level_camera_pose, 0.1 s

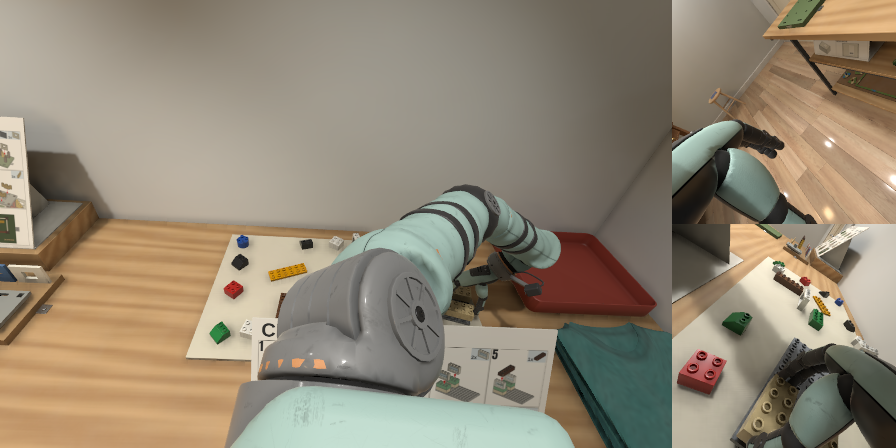R 322 599 474, -6 98 -21, -96 0 27, 59, tips 13 4 104, 20 75 105, 5 76 105. L -297 524 -210, 5 100 0, 99 -5 -11, 81, tips 13 10 103, 18 -89 104, 3 -89 105. Base. Head -84 38. Camera 1446, 4 62 78, 100 -6 0
R581650368494598479404500527059t500500500i500500500m500500500 L426631197505600500599495489081t500500500i500500500m500500500 B500500500 E500500

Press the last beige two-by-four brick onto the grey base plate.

R580650369494598479404500527044t501518499i499490500m500492499 L426631197505600499599495489081
